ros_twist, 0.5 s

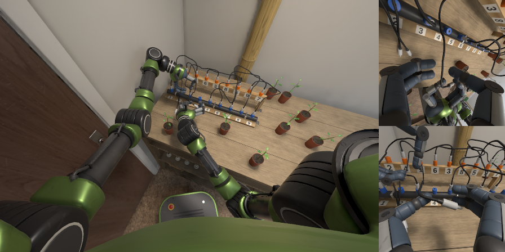R 593 -111 1010, 80 -57 -21, -54 -82 18, 34, tips 0 -26 129, 12 25 131, -12 25 130. L 670 -80 1023, -23 -41 -88, -18 -87 46, 23, tips 0 20 130, 12 -19 131, -12 -20 131. Base. Camera 101 -9 1610, 50 -7 -86, -13 -99 0

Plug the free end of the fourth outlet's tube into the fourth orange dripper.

right_twist: {linear: {x: 0.000, y: 0.000, z: 0.000}, angular: {x: 0.00, y: 0.00, z: 0.00}}
right_gripper: {position: 0.034}
right_thumb: {thumb_x: 0.000, thumb_y: 0.000, thumb_z: 0.000}
right_index: {index_x: 0.000, index_y: 0.000, index_z: 0.000}
right_middle: {middle_x: 0.000, middle_y: 0.000, middle_z: 0.000}
left_twist: {linear: {x: -0.012, y: -0.034, z: -0.065}, angular: {x: 0.00, y: -0.01, z: -0.02}}
left_gripper: {position: 0.023}
left_thumb: {thumb_x: 0.000, thumb_y: 0.000, thumb_z: 0.000}
left_index: {index_x: 0.000, index_y: 0.000, index_z: 0.000}
left_middle: {middle_x: 0.000, middle_y: 0.000, middle_z: 0.000}
cmd_vel: {linear: {x: 0.000, y: 0.000}, angular: {z: 0.000}}
